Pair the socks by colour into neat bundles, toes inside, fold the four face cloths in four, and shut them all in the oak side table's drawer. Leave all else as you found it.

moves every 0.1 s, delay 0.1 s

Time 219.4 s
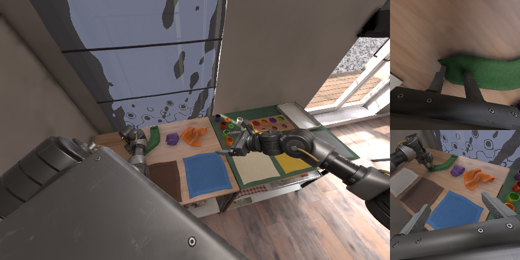C549 R531634348435562545557500582110e612582266 L407702375500600500568500573037e438639309 E534549

L498502496
L496502493
L495501490
L496501490
L495502490
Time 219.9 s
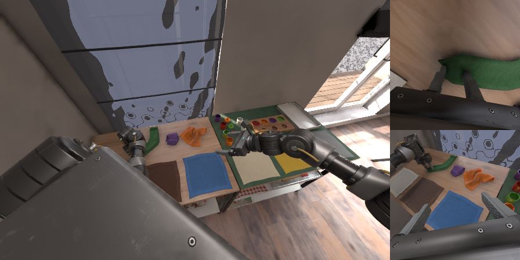C549 R531634348435562545557500582110e612582266 L405702372500600500568499573038e437640306 E534549

L495502490
L496501490
L496502490
L495502490
L495501491
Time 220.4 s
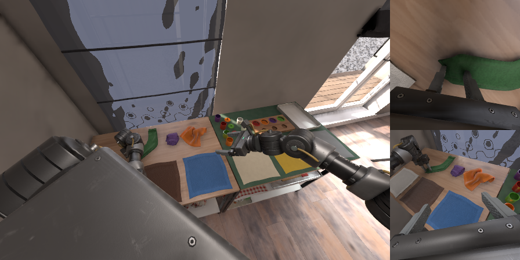C549 R531634348435562545557500582110e612582266 L403702367501600500568499573038e436641302 E534549

hold
hold
hold
L500501499499500500490
L499501499499500500490
L499502499500500501490
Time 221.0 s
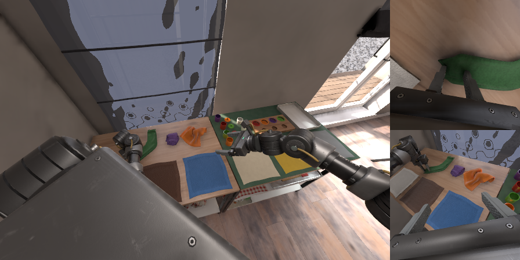C549 R531634348435562545557500582110e612582266 L402702366501600500568500573029e436641301 E534549

hold
L500501499500500500503
hold
L500502500499500500492
hold
